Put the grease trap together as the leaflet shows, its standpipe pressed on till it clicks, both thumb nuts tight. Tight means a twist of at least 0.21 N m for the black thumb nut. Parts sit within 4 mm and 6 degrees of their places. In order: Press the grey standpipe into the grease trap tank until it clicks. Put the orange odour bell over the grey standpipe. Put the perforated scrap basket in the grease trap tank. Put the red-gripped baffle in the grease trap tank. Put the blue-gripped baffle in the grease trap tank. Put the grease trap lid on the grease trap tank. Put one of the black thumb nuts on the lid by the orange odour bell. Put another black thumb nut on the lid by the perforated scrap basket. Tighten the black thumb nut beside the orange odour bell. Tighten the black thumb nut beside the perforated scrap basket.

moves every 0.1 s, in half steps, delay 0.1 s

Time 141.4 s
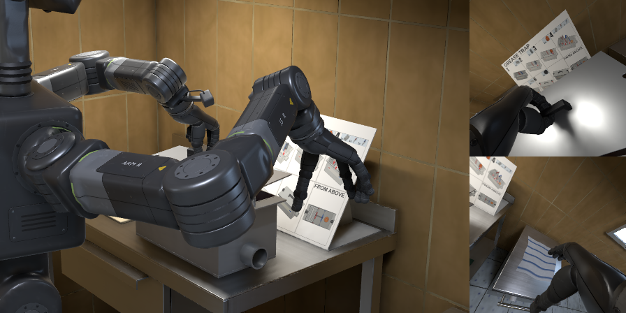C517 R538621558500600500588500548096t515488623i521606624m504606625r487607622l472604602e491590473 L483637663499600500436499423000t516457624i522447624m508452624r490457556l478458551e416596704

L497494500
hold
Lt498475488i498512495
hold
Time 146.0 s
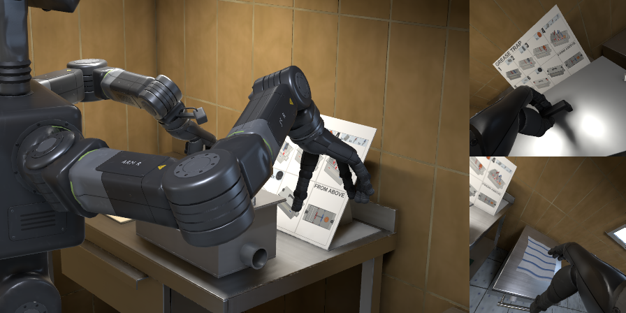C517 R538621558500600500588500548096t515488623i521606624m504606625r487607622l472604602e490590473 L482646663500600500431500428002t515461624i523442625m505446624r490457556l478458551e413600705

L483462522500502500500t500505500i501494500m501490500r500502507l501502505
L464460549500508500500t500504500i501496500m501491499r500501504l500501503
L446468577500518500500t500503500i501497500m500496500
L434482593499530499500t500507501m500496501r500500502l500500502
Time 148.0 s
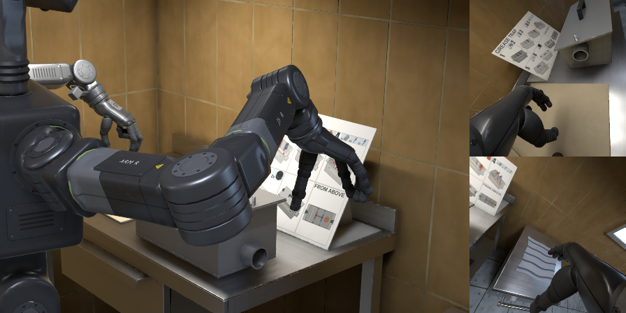C517 R538621558500600500588500548096t515488623i521606624m504606625r487607622l472604602e490590473 L422658748500600499402500519042t514481624i524424625m506425625r490460566l479461560e345601704

L447562581503532500500
L456564567503520500500e560516522
L468560547501508501500
L484542527
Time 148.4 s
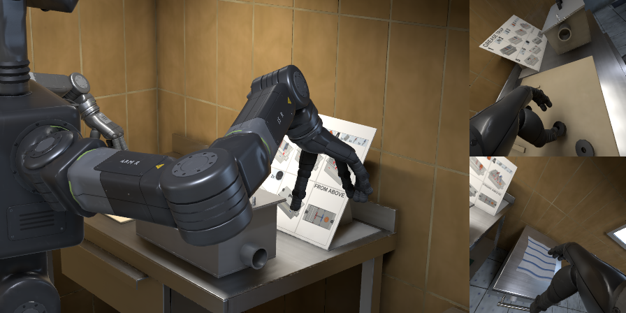C517 R538621558500600500588500548096t515488623i521606624m504606625r487607622l472604602e491590473 L413671762501600499406501534042t514481624i524424625m506425625r490460566l479461560e357605708

L491532508
L497516500
hold
L501498499
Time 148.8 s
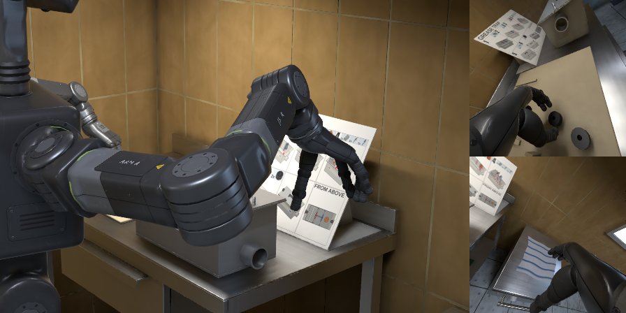C517 R538621558500600500588500548096t515488623i521606624m504606625r487607622l472604602e491590473 L412676763500600500406500534042t514481624i524424625m506425625r490460566l479461560e359606709

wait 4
L504498499
hold
hold
hold
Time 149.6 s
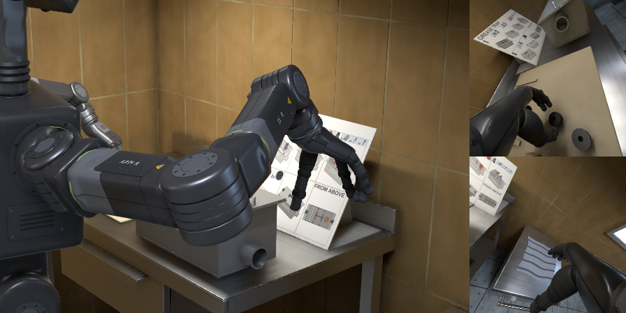C517 R538621558500600500588500548096t515488623i521606624m504606625r487607622l472604602e491590473 L413676763500600500406500534042t514481624i524424625m506425625r490460566l479461560e359607709

L501514499t501499500
L501528499i500502500m500501500
L500532497t501495500i500501500m500502500l500500499
L499522499t500498500l500499500
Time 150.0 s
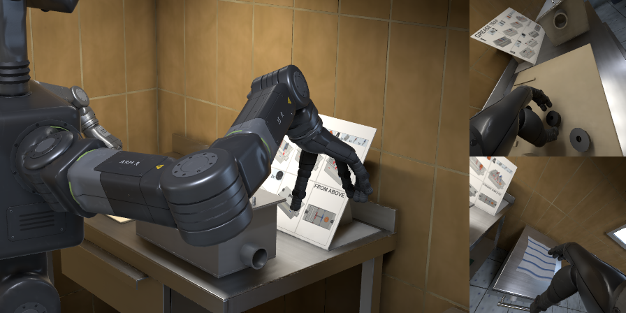C517 R538621558500600500588500548096t515488623i521606624m504606625r487607622l472604602e491590473 L413680763500600500406500534040t515481624i524425625m506425625r490460566l479461560e360608709

L500512500t500494500i500506500m500507500
Lt500497500i500510500m500505500
Lt500497500m500505500
Lt500497500i500504500m500505500l500501500
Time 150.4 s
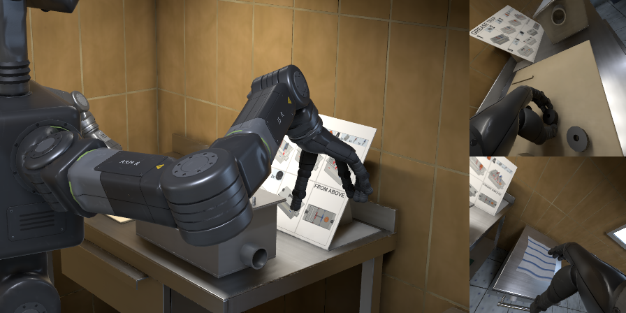C517 R538621558500600500588500548096t515488623i521606624m504606625r487607622l472604602e491590473 L413682763500600500406500534029t515476624i524433625m506431625r490460566l479460560e362609709

Lt500498500i499499500m500501500
Lt501492498i499502499m500502499r500500498l500500498
Lt501488497i499504499m500503498r500500497l501500497
Lt500492498
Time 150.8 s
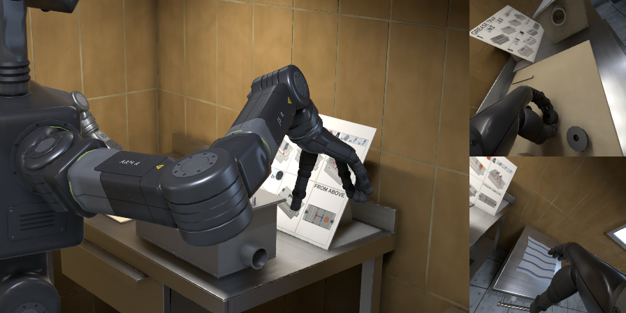C517 R538621558500600500588500548096t515488623i521606624m504606625r487607622l472604602e491590473 L412682763500600500406500534026t516474624i524432625m506433625r490460564l478461558e362609709

Lt500492499i499506499m500505499r500500497l501499497
L500494497r500500497
L500476497l501499498
L501454499t501491498i500504499m500504499r500500497l500500498
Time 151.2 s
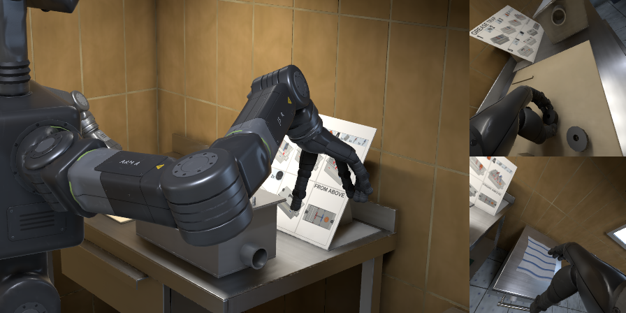C517 R538621558500600500588500548096t515488623i521606624m504606625r487607622l472604602e491590473 L412681763500600500406500534026t515474624i523434625m506433625r490460561l479460555e361608709

L501424499
L501402499r500499497l500500498
L503388494
L507384487r500499498l500499498
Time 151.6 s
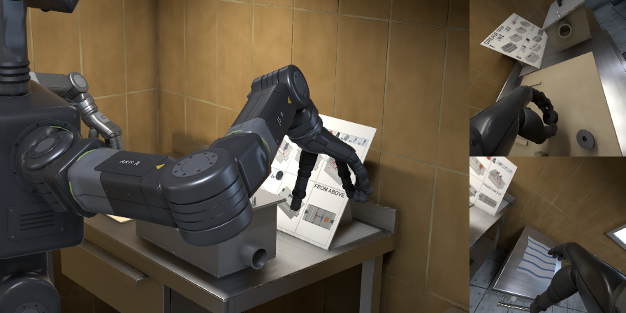C517 R538621558500600500588500548096t515488623i521606624m504606625r487607622l472604602e491590474 L413663763500600500406500534026t515474624i524433625m506433625r490459558l479460553e356604708

L516386476
L525392465r500499499
L536404451l500499499
L547416436r499499499
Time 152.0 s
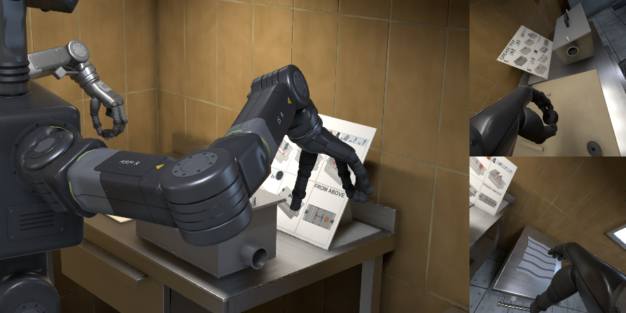C517 R538621558500600500588500548096t515488623i521606624m504606625r487607622l472604602e491590474 L416644758500600500406500534026t515474624i524433625m506433625r490459557l478459552e352601707

L557436423500502500500r499499499
L561452414
L565472409499504501500
L568484407
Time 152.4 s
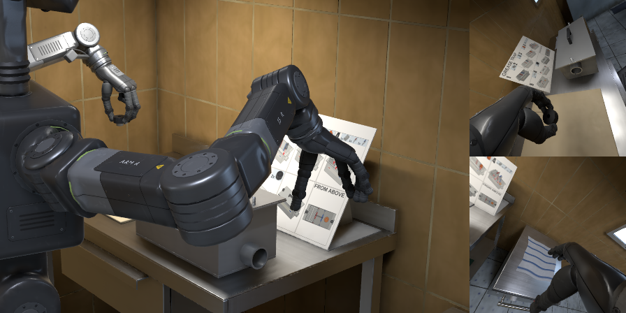C517 R538621558500600500588500548096t515488623i521606624m504606625r487607622l472604602e491590474 L429632741500600500406499535026t515474624i524433625m506433625r490458556l478458551e349600706

L568494404
L568496404499502499500
Re499500501 L568498404t502490497i499505498r500499500e518492507
L568498404499502499500t502491498i499505499
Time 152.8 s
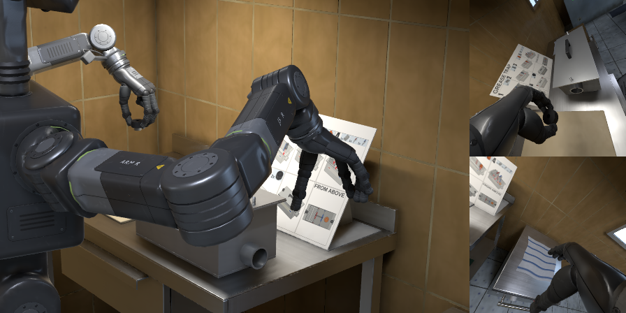C517 R538621558500600500588500548096t515488623i521606624m504606625r487607622l472604602e491590474 L443631722499600500407499536025t515474624i524433625m506433625r490458556l478458551e352599707

L568496407
L567500405500502500500
L567500408
L567498405499502499500t500491498
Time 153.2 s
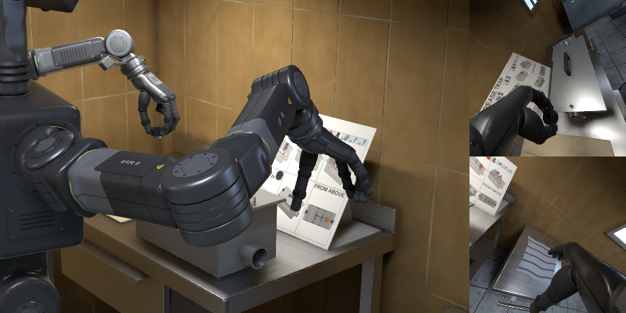C517 R538621558500600500588500548096t515488623i521606624m504606625r487607622l472604602e491590473 L457631703499600500407499537026t516474624i524433625m506433625r490457556l478458551e361598710

Re499500499 L567498405499502499500e563486511
L567498405e572482509
L567498405501502499500e578482506
L567498405
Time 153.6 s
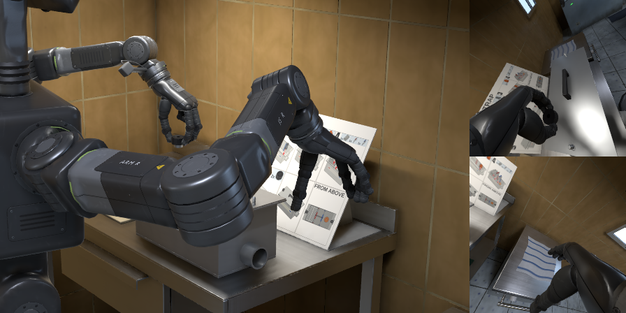C517 R538621558500600500588500548096t515488623i521606624m504606625r487607622l472604602e491590473 L471631684499600500408499538026t515474624i524433625m506433625r490457556l478458551e375595712

L567498405499502499500
L566498407499502499500
L566498407e594480485
L566498407500502500500
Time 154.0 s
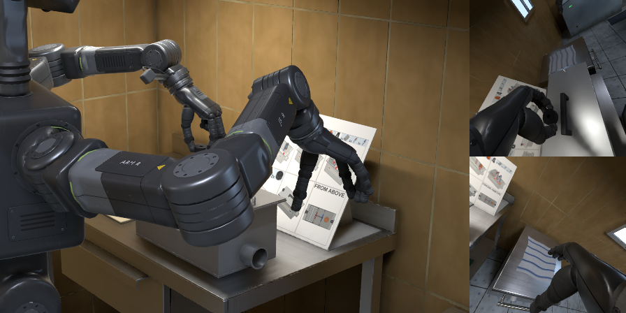C517 R538621558500600500588500548096t515488623i521606624m504606625r487607622l472604602e491590473 L483631667500600500408500540026t515474624i524433625m506433625r490457556l478458551e390593711

L564498408500502500500
L564502408
L564504408500502497500
L563508409500504497500t501491498e594492451
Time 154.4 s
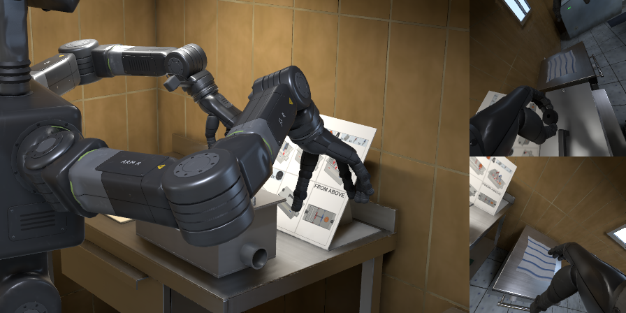C517 R538621558500600500588500548096t515488623i521606624m504606625r487607622l472604602e490590473 L499632646499600500409499541026t515474624i524433625m506433625r490457556l478458551e415590704

L555516419t501489497i499506498m499505498e583494451
L547522430t502488497m499506498e567496455
L529526455t502487497i499507498e544508471
L515524478t502487497i499508498m500506498e523510483
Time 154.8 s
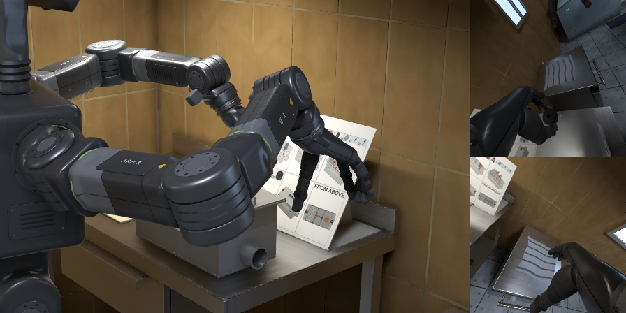C517 R538621558500600500588500548096t515488623i521606624m504606625r487607622l472604602e491590473 L510636632499600500409499542025t516474624i524433625m506434625r490457556l478458551e429589695

L504516493t501489498i499507499e507508496
L499512499t501491498i499505499m500504499
L497506500
L497502500
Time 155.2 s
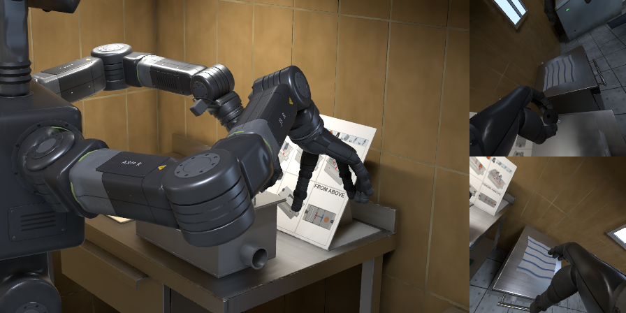C517 R538621558500600500588500548096t515488623i521606624m504606625r487607622l472604602e491590474 L511639631500600500409500542025t515474624i524433625m506434625r490457556l478458551e430591695

L497500500
hold
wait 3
L496498501
L493498504
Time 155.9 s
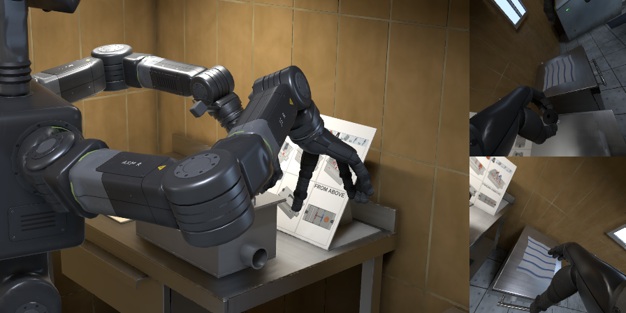C517 R538621558500600500588500548096t515488623i521606624m504606625r487607622l472604602e491590474 L510640631500600500409500542025t516474624i524433625m506434625r490457556l478458551e430591695

hold
hold
hold
L497498500
L500502500t500491498
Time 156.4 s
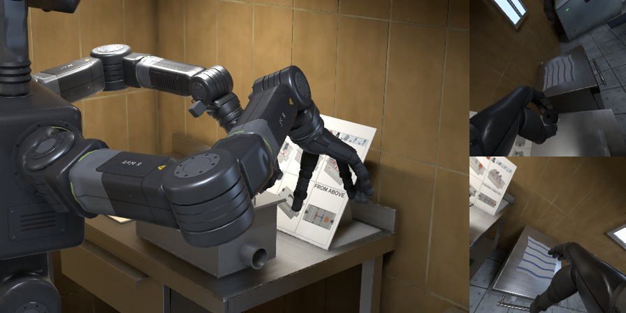C517 R538621558500600500588500548096t515488623i521606624m504606625r487607622l472604602e491590474 L510640631500600500409500542025t516474624i524433625m506434625r490457556l478458551e430591695

L500508500
L499510501
L499510501
L499510501
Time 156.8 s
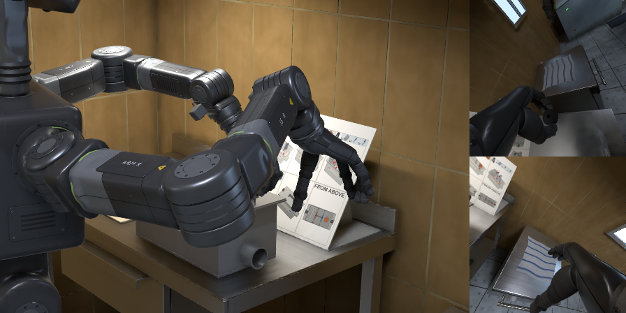C517 R538621558500600500588500548096t515488623i521606624m504606625r487607622l472604602e491590474 L510642631500600500409500542025t515474624i524433625m506434625r490457556l478458551e430592695

L497510500
L497510500
L497510500
L496512501
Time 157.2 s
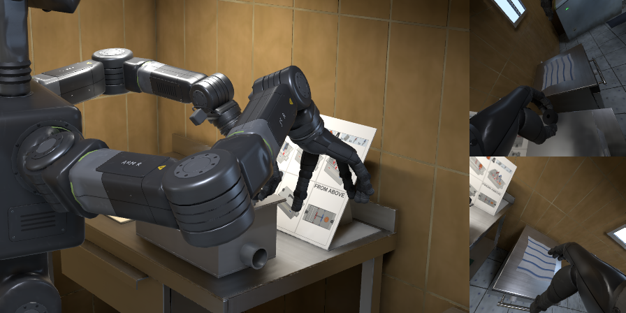C517 R538621558500600500588500548096t515488623i521606624m504606625r487607622l472604602e491590474 L510644631500600500409500542025t515474624i524434625m506434625r490457556l478458551e430593695

L497510500
L497498500t501489498i499505499
Lt501488497i499506499m501505498
hold
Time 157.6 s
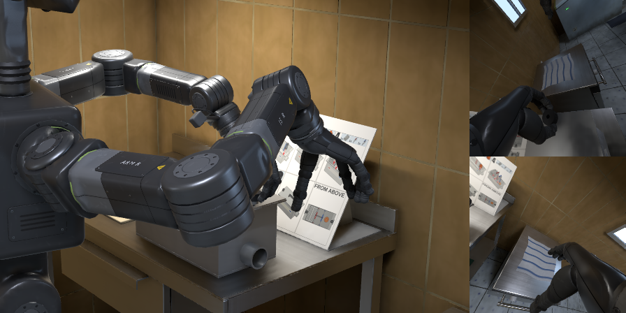C517 R538621558500600500588500548096t515488623i521606624m504606625r487607622l472604602e491590473 L510645631500600500409500542025t514474624i523434625m506434625r490457556l478458551e430594695

Lt502488497
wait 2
L497496500t501489498i500504499m500504499
Lt501496499i500502499m500502499
L497494500t500501500i500499500m500499500
L497490500t500501500m500499500
L496474501t500501500i500498500m500498500
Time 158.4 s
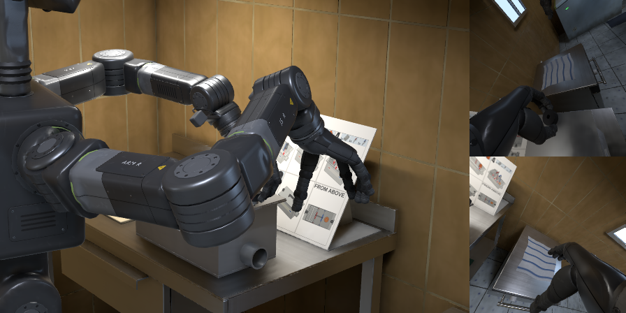C517 R538621558500600500588500548096t515488623i521606624m504606625r487607622l472604602e490590473 L510644631500600500409500542028t514476624i524433625m507433625r490457556l478458551e430594695

L496454501t500502500i500497500m500498500
L497434503t500504500i500495500m500495500
L499426501t500505500i500493500m500493500r500500503l500500503
L499436501r500501504l501502505
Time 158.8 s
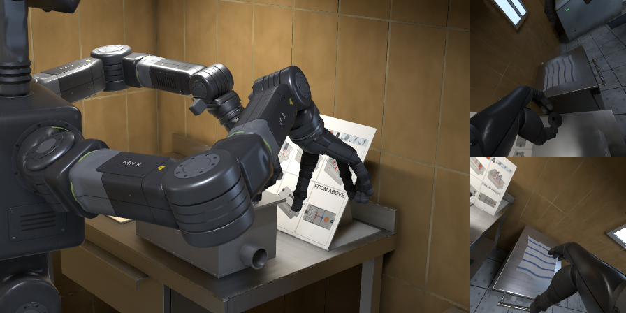C517 R538621558500600500588500548096t515488623i521606624m504606625r487607622l472604602e491590473 L510635631500600500409500542034t514479624i524429625m507429625r490457556l478458551e430589694

L497456500t501502500r501504505l501503505
L496476501r500502505l501502504
Lr500500504l500500503
L497498503r500499503l500500503
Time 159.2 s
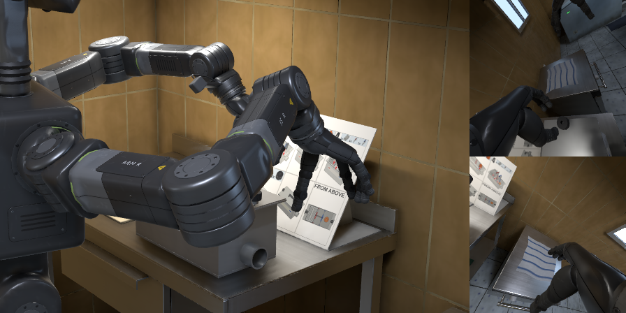C517 R538621558500600500588500548096t515488623i521606624m504606625r487607622l472604602e491590474 L510627631500600500409500542041t515481624i524425625m507425625r490460562l479461557e430586694

Lr500500502
Lr500500502
Lr500501501
Lr500500501 B500501501
B500506511
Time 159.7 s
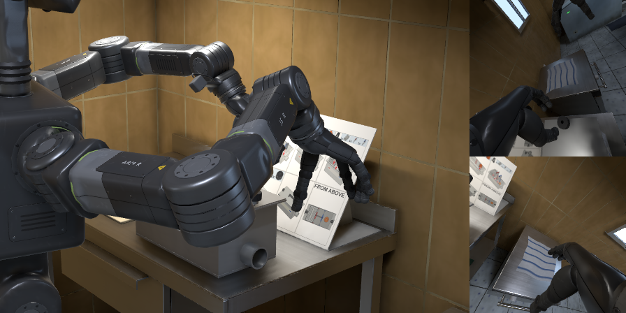C517 R538621558500600500588500548096t515488623i521606624m504606625r487607622l472604602e491590474 L510627631500600500409500542042t515482624i524425625m507425625r490460566l478461559e430586694

B499516528
B498526545
B498531553
B498531553
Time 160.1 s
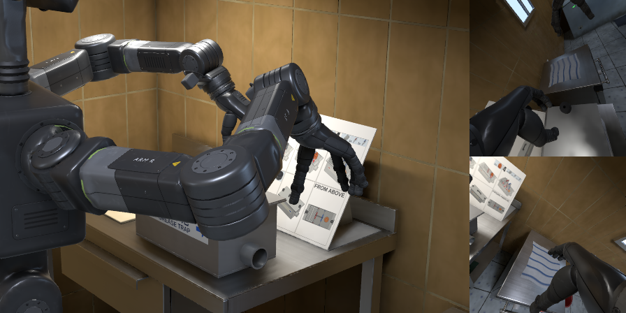C517 R535621578500600500582500557096t515488623i521606624m504606625r487607622l472604602e498589494 L500627648500600500406500533042t515482624i524425625m507425625r490459566l478461559e409586705

B498526546
B499517530
hold
L507498489501500502500
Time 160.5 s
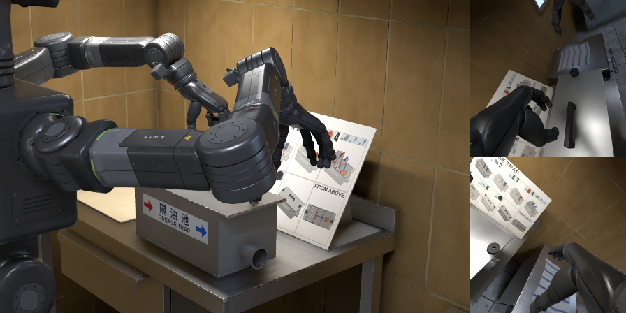C517 R528620603500600499575500566096t515488623i521606624m504606625r487607622l472604602e500590509 L485627669501600499402501521042t515482624i524425625m507425625r490459566l478461559e394586711

hold
hold
L493498507
hold
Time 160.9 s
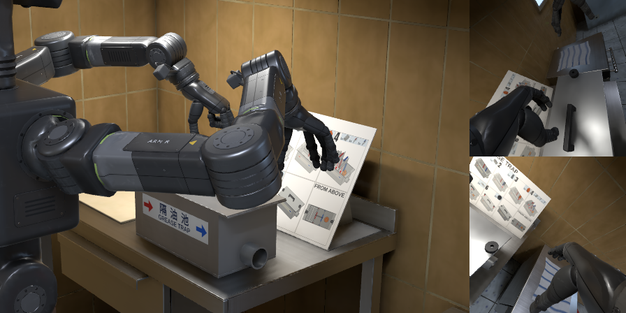C517 R530621600499600500575500566096t515488623i521606624m504606625r487607622l472604602e501590509 L487627666499600500402499522042t515482624i524425625m507425625r490459566l478461559e394586711

hold
hold
hold
hold
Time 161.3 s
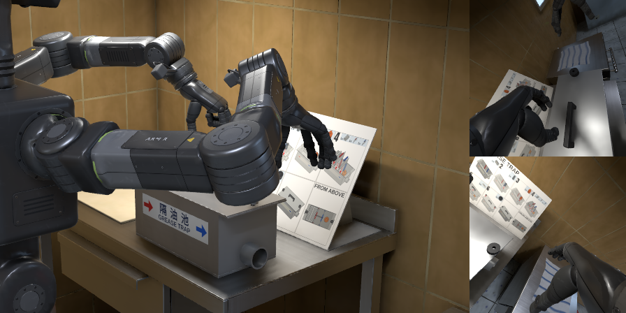C517 R529621601500600500575500566096t515488623i521606624m504606625r487607622l472604602e501590509 L486627667500600500402500522042t515482624i524425625m507425625r490459566l478461559e394586711

hold
hold
Rr500497501
Ri501500500m501500500r500476499l501488505
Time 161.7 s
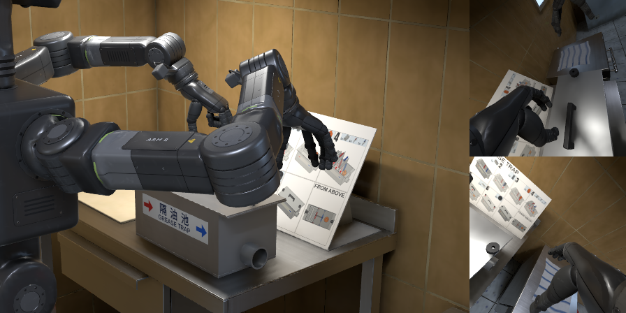C517 R529621601500600500575500566096t515488623i521606624m504606625r487607622l472604602e501590509 L486627667500600500402500522042t515482624i524425625m507425625r490459566l478461559e394586711

Ri502500500m502500500r501442481l504457504
Rr502440455l507437481
Ri502500500r503461449l506449456
Rl503477456
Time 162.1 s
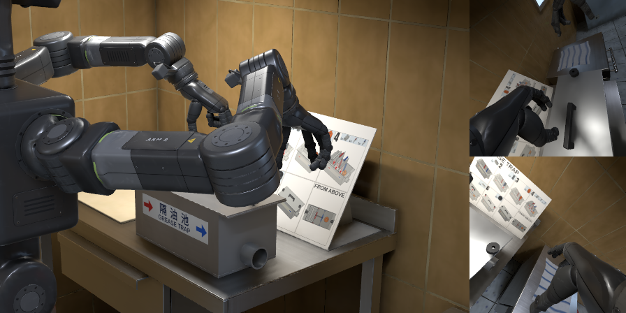C517 R529621601500600500575500566096t515488623i523605624m506606625r488551603l476561605e501590509 L486627667500600500402500522042t515482624i524425625m507425625r490459566l478461559e394586711

Rr501499488l500498475
Rr500500497l500501494
Rr500501496l500501497 L493500504500498500500
L480502517500490500500
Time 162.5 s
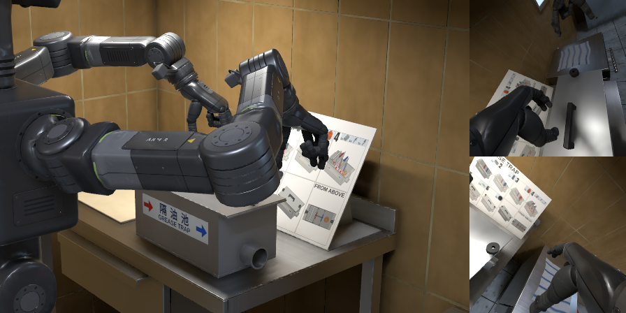C517 R529621601500600500575500566096t515488623i524605624m506606625r490540569l478538562e501590509 L486627667500600500402500522042t515482624i524425625m507425625r490459566l478461559e394586711

Rr500500498 L464506536500478500500
L444512558500466500500
L429516572500458500500
L422518579500452500500e411498527
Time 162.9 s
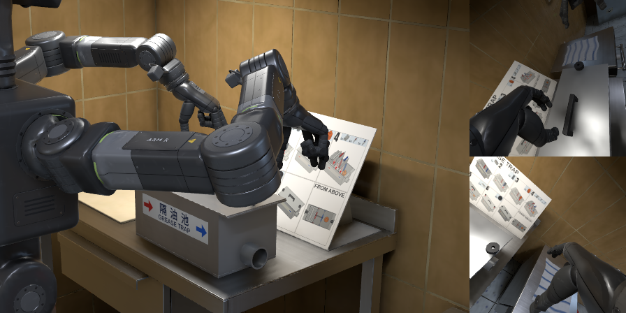C517 R529621601500600500575500566096t515488623i524605624m506606625r490540566l478539560e501590509 L478629675500600500400500504042t515482624i524425625m507425625r490459566l478461559e383587716

L419520582500450500500
L419522582500450500500
L419522582500450500500
L420524584501450502500
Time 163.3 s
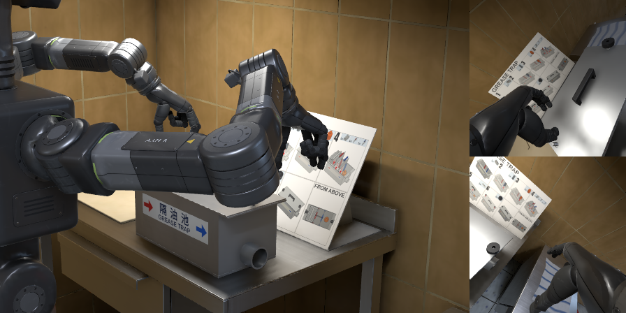C517 R529621601500600500575500566096t515488623i524605624m506606625r490540566l478539560e501590509 L462634691500600499405500470042t515482624i524425625m507425625r490459566l478461559e365589719

L420526584501450502500e422510503
L421528581501450502500
L421528581502450499500
L421532581501452502500
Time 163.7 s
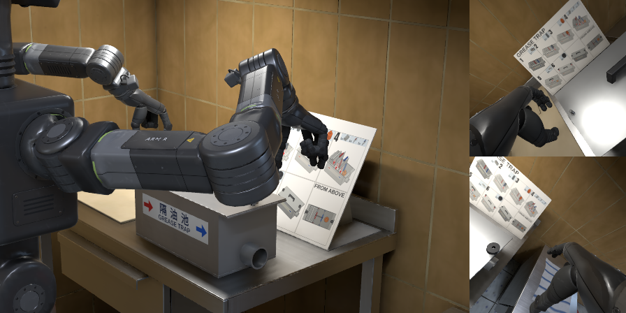C517 R529621601500600500575500566096t515488623i524605624m506606625r490540566l478539560e501589508 L448639706500600500419500442042t515482624i524425625m507425625r490459566l478461559e353591719

L422532583501452502500
L423532580501452502500
L424536579500452500500
L424538579500452500500e450512488
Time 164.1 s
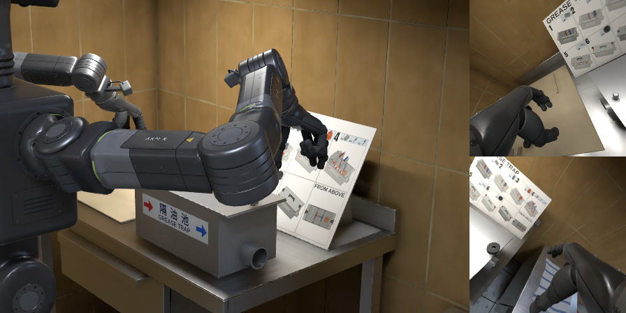C517 R529621601500600500575500566096t515488623i524605624m506606625r490540566l478539560e501590508 L430646724500600500446500416042t515482624i524425625m507425625r490459566l478461559e337597717

L425540581501452502500
L426540578501450502500
L427544576501448502500
L432544572500444500500
